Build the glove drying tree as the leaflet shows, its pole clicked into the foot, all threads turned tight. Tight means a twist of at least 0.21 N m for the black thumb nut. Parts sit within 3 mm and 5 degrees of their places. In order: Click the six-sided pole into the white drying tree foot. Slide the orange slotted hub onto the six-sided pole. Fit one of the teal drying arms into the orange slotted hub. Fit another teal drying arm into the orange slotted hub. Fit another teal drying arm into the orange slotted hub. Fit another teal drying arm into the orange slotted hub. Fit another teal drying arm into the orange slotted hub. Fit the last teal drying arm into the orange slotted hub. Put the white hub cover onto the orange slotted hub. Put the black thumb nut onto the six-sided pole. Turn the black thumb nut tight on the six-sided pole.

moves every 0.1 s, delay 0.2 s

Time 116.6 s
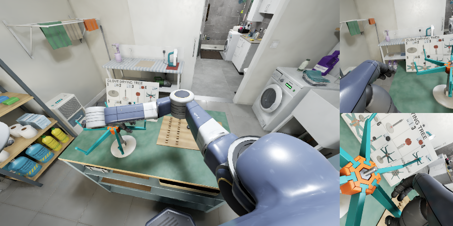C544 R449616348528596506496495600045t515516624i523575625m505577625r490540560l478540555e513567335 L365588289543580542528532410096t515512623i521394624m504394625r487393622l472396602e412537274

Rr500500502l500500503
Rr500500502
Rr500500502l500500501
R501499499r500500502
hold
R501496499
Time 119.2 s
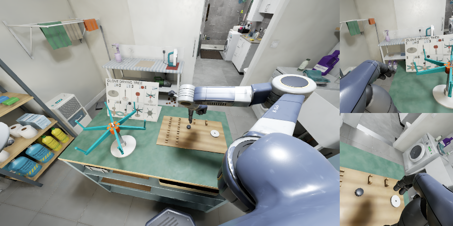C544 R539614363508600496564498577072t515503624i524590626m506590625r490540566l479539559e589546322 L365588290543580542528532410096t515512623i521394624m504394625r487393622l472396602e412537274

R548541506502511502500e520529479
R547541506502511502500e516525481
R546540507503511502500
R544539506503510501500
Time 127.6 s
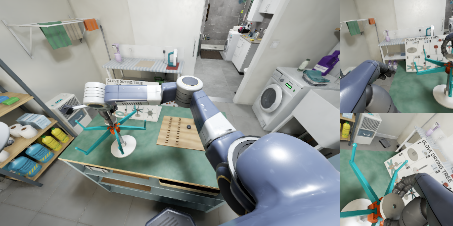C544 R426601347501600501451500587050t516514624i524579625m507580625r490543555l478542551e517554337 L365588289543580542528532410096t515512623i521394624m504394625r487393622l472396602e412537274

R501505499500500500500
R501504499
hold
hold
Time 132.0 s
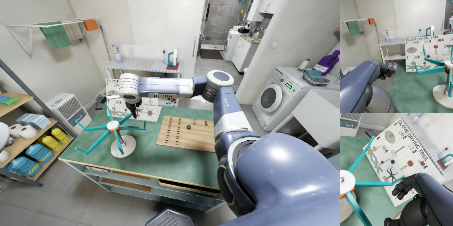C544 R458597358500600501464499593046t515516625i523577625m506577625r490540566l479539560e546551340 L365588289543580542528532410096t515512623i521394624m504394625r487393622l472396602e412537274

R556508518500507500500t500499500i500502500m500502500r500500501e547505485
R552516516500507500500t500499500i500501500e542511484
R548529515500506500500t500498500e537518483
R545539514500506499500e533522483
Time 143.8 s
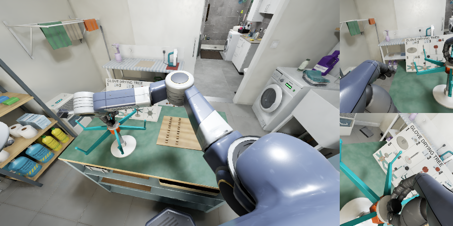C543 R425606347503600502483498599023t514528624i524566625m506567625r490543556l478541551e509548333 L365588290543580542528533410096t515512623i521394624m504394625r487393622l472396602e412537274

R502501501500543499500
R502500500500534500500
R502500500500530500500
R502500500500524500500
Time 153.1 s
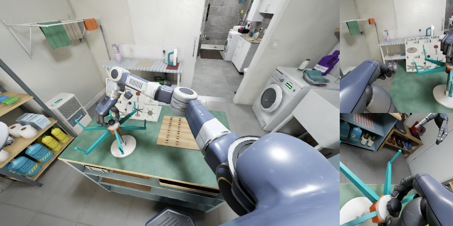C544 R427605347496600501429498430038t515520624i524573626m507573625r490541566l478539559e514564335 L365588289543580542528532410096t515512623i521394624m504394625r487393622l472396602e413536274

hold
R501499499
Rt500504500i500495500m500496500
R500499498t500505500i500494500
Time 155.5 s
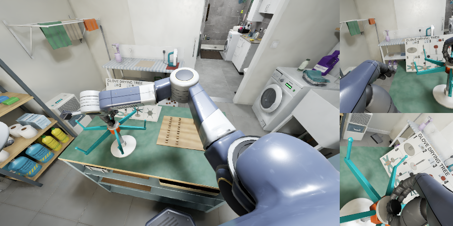C544 R425606348502600504469497595024t514526624i524564625m506566624r490542557l478541552e513547334 L365588290543580542528533410096t515512623i521394624m504394625r487393622l472396602e412537274

R502499501500549500500e452508467
R502499500500540500500
R502499500500533500500
R503499501499529500500
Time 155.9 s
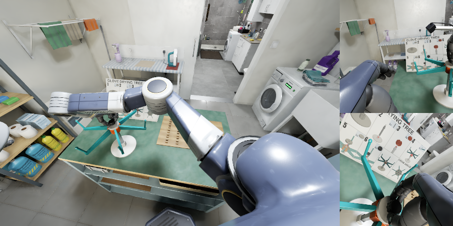C544 R426605348504600501541497591024t514527624i523564625m506566625r490543556l478542551e493549323 L365588290543580542528532410096t515512623i521394624m504394625r487393622l472396602e413537274

R503499500499521500500
R503499499500510500500
hold
hold
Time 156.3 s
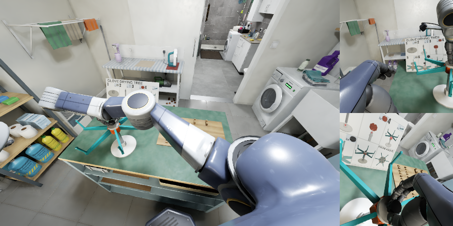C544 R426605348504600499571498570024t514527624i523564625m506567625r490543556l478542551e481553311 L365588290543580542528532410096t515512623i521394624m504394625r487393622l472396602e413537274

hold
R502499500t504515496
Rt502507498i500497499m500497499
R503499500500499500500t500499500i500501500m500501500
R503499500500497500500t500498500i500502500m500502500
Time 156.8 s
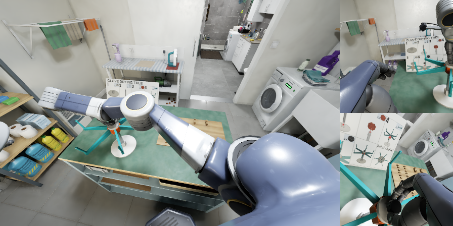C544 R426605348504600499571498570024t514527624i523564625m506567625r490543556l478542551e480554310 L365588290543580542528532410096t515512623i521394624m504394625r487393622l472396602e413537274

R502499499500495500500t500498500i500503500m500503500
R502500499500485500500t500497500i500504500m500504500
R502500499500474501500t500496500i500507500m500504500r500499502l500499502
R502499498499468501500t501497500r500499504e531489529
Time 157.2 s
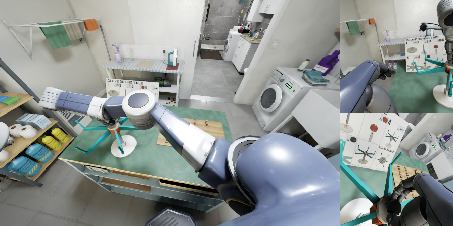C544 R426605348504600500568497573028t514524624i523566625m506569625r490543556l478542551e482553311 L365588290543580542528532410096t515512623i521394624m504394625r487393622l472396602e413537274

R502499498499462500500t501498500m500502500r500497505l501498506
R502499498500454500500r500499506l501499503e541489529
R501499498500450500500
R502500498500449500500r500500504l501499503e546495524
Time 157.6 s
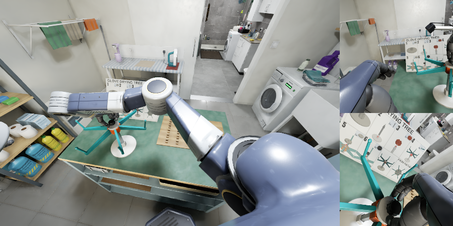C544 R426606348504600501527498596037t515521624i523573625m506572625r490541559l478541554e495549324 L365588290543580542528532410096t515512623i521394624m504394625r487393622l472396602e413537274

R502500498499449500500r500500502
R502499498499450500500r500500502e544505517
R501499499500453501500l500500502
R502499499500456501500r500500501l500500501e531510509
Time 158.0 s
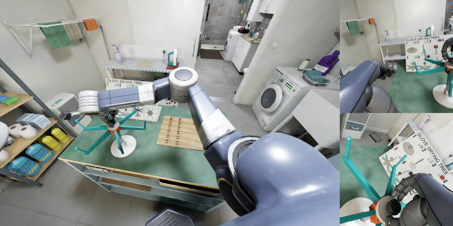C544 R426606347503600504452498588038t515520624i523573625m506573625r490540565l479539558e515546335 L365588289543580542528532410096t515512623i521394624m504394625r487393622l472396602e412537274

R502499499499459501500
R501499500499461501500
R501500500499462500500e505526502 Le500500500
R502500500500462500500
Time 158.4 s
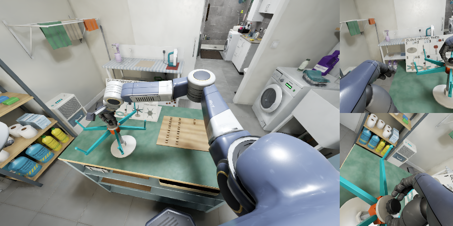C544 R426605347500600505408498538038t515520624i523573625m506573625r490540566l479539559e529551339 L365588289543580542528533410096t515512623i521394624m504394625r487393622l472396602e412537274

R501500499500460500500
R501500499500458500500
R502500499500457500500
R502500499500457500500
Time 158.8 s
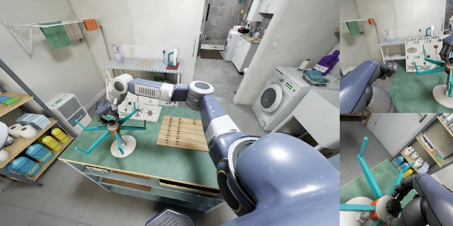C544 R426606347498600503402499481038t515520624i523573625m506573625r490540566l479539559e528562339 L365588289543580542528532410096t515512623i521394624m504394625r487393622l472396602e412537274

R502500499501470500500
hold
R502499499501498500500
R503499500500500500500
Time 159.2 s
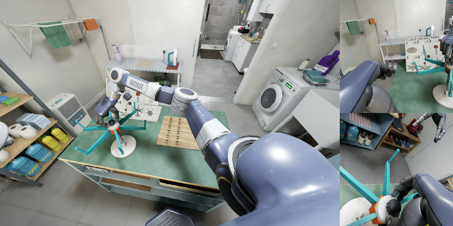C544 R426606347496600501428498431038t515520624i523573625m506573625r490540566l479539559e514565335 L365588289543580542528532410096t515512623i521394624m504394625r487393622l472396602e413536274

R502499500
hold
Rt500502500i500498500m500498500
Rt500504500i500495500m500496500
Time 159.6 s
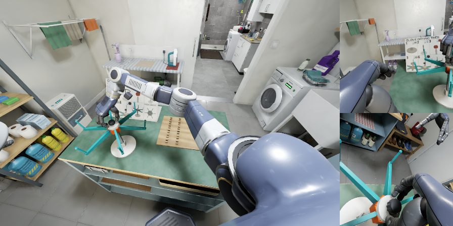C544 R426606347496600501429498430038t515520624i523573625m506573625r490540566l479539559e513565335 L365588289543580542528533410096t515512623i521394624m504394625r487393622l472396602e412536274

R502499499500501500500t500504500
Rt500504500i500495500m500496500
R502499500500501500500t500504500i500495500m500496500
R502500499500502500500m500496500
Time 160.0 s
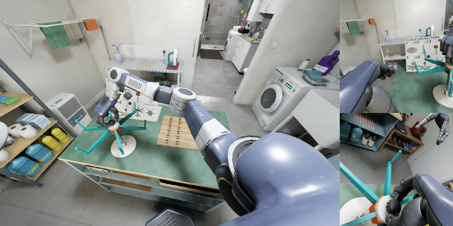C544 R426606347496600501429498430031t515524624i523569625m506570625r490540566l479539559e513565335 L365588289543580542528532410096t515512623i521394624m504394625r487393622l472396602e412536274

R501500499500503500500t500499500i500499500m501500500
R501500500501517500500t501507498i500497499m500498499r500500499l500500499
R501500500501535500500t501514497i499494498m500495498r500500497l500500497e536502510
R502499499500543501500t502517496i499492498m499493498l501500497
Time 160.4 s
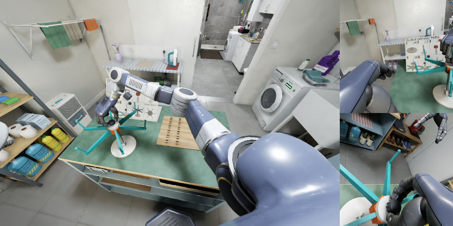C544 R426606347496600501427498432027t515525624i524566626m506567625r490540566l479539559e514565335 L365588289543580542528532410096t515512623i521394624m504394625r487393622l472396602e412537274

R501499498500543502500t502513497i499493498m500495498r500500497e530487507
R500499498500542501500t503514496i499491498m500494498r500500497l501501497
R499498498499540500500
R499499498499539501500t504515496i498490497m500493498r500500497
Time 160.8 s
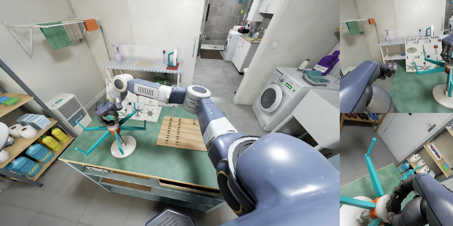C544 R426606347498600504401498483023t514528624i524566625m506566625r490540563l479539557e528563339 L365589289543580542528532410096t515512623i521394624m504394625r487393622l472396602e412537274

R499499499500540501500t504516496r500500497l500500498
R499499499500542501500
R499499499500544500500
R499499500500548500500r500501498l500501498e461489488
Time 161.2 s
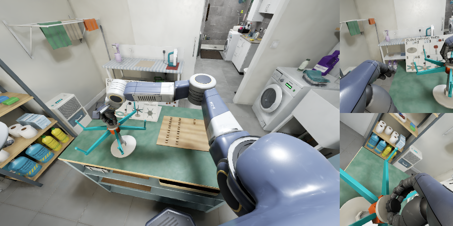C544 R426606347500600505409498542023t514527624i524565625m506565625r490540560l479540554e529552339 L365588289543580542528532410096t515512623i521394624m504394625r487393622l472396602e412536274

R499499500500551500500
R499499500500552500500e451497479
R499499501500552500500t505517495r499501499l500501499
R500499501500552500500
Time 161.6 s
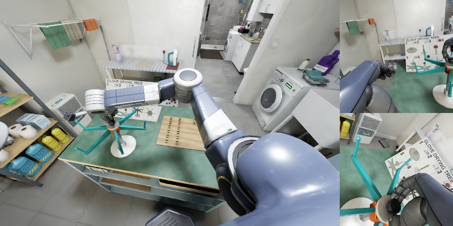C544 R426606348502600503458498591023t514527624i524565625m506565625r490541557l479541551e513548335 L365588290543580542528533410096t515512623i521394624m504394625r487393622l472396602e412537274

R501499501500550500500
R501499501500542499500t507518495i499492498r500502499e459509467
R501499500500534499500
R501499501500530500500
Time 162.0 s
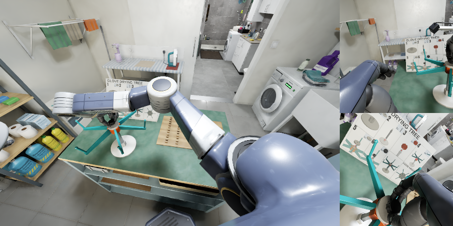C543 R425606348503600501533498595023t513526624i523565625m506565625r490541556l478542551e494551324 L365588290543580542528533410096t515512623i521394624m504394625r487393622l472396602e412537274

R502500500500522500500
R503500499500511500500
hold
hold
